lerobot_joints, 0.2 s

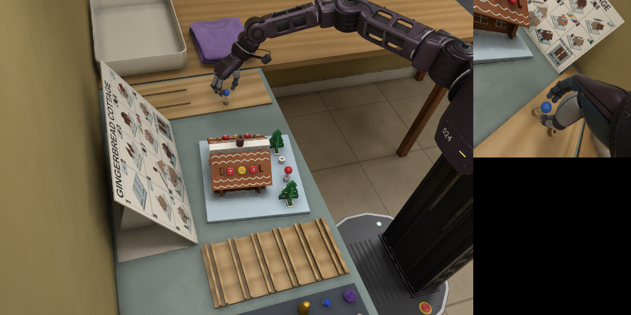R joints 91 65 -108 61 117 -42 -31, 565 -450 917, 0 0 -100, 97 26 0, 32, tips 12 17 104, 20 62 105, 5 62 105, -8 34 56, -18 33 50. Torso joints 651. Base. Camera 818 435 1750, -20 -58 -79, -96 26 5
{"j1.pos": 91.1, "j2.pos": 65.5, "j3.pos": -107.5, "j4.pos": 61.0, "j5.pos": 116.7, "j6.pos": -42.0, "j7.pos": -30.6, "grip.pos": 40, "thumb_x.pos": 12.1, "thumb_y.pos": 17.2, "thumb_z.pos": 103.9, "index_x.pos": 20.2, "index_y.pos": 61.8, "index_z.pos": 105.5, "middle_x.pos": 5.3, "middle_y.pos": 61.8, "middle_z.pos": 105.1, "ring_x.pos": -8.2, "ring_y.pos": 33.7, "ring_z.pos": 55.6, "little_x.pos": -18.3, "little_y.pos": 32.8, "little_z.pos": 49.6, "t1.pos": 650.6, "forward.pos": 0.0, "left.pos": 0.0, "turn_left.pos": 0.0}

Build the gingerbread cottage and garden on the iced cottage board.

{"j1.pos": 90.1, "j2.pos": 65.4, "j3.pos": -107.3, "j4.pos": 61.0, "j5.pos": 117.0, "j6.pos": -41.2, "j7.pos": -30.9, "grip.pos": 40, "thumb_x.pos": 12.3, "thumb_y.pos": 17.3, "thumb_z.pos": 104.0, "index_x.pos": 20.2, "index_y.pos": 61.9, "index_z.pos": 105.4, "middle_x.pos": 5.2, "middle_y.pos": 61.8, "middle_z.pos": 105.1, "ring_x.pos": -8.2, "ring_y.pos": 33.8, "ring_z.pos": 55.0, "little_x.pos": -17.9, "little_y.pos": 32.9, "little_z.pos": 49.3, "t1.pos": 650.6, "forward.pos": 0.1, "left.pos": -0.1, "turn_left.pos": 0.0}
